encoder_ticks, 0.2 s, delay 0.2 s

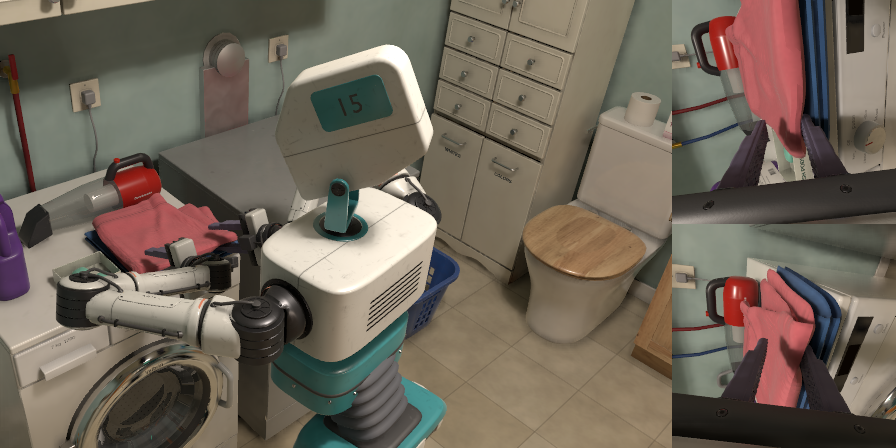R joints 117 15 -142 134 -163 82 55, 510 -109 913, 91 6 -41, -41 5 -91, 43. L joints 88 30 -111 127 10 -85 16, 534 67 914, 90 -11 -41, -41 5 -91, 43. Torso joints 302. Base. Camera -547 889 1937, 48 -68 -56, -78 -62 8
3379,2222,428,3572,199,2983,2679,43,3053,2392,787,3492,2157,1077,2229,43,302,0,0,2048

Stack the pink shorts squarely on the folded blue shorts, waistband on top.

3386,2226,434,3581,208,2982,2675,43,3054,2394,789,3502,2163,1070,2227,45,301,0,0,2048
